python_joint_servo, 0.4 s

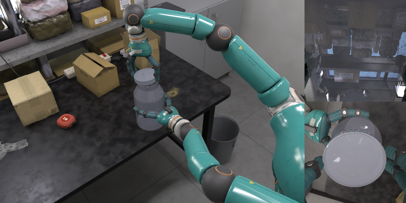R joints -12 146 41 44 -46 108 -147, 545 -433 254, -9 5 -99, 81 -58 -10, 84, tips 0 -53 145, 12 48 147, -12 49 147. L joints 132 -4 -101 61 -14 -40 36, 532 -429 117, 57 -82 -1, 82 57 0, 118, tips 0 70 146, 12 -65 147, -12 -65 147. Torso joints 276. Camera 529 439 872, 0 -76 -65, -100 5 -5
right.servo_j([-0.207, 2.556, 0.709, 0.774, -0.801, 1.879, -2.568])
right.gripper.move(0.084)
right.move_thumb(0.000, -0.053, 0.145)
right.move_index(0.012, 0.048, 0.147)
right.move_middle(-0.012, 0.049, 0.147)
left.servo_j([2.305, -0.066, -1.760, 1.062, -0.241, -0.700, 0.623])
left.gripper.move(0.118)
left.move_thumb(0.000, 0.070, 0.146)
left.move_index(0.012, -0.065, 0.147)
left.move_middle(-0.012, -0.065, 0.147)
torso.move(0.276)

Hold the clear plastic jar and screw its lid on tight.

right.servo_j([-0.245, 2.522, 0.801, 0.798, -0.848, 1.898, -2.539])
right.gripper.move(0.069)
right.move_thumb(0.000, -0.041, 0.145)
right.move_index(0.012, 0.037, 0.147)
right.move_middle(-0.012, 0.037, 0.147)
left.servo_j([2.302, -0.067, -1.761, 1.060, -0.244, -0.700, 0.625])
left.gripper.move(0.103)
left.move_thumb(0.000, 0.054, 0.150)
left.move_index(0.012, -0.051, 0.150)
left.move_middle(-0.012, -0.051, 0.150)
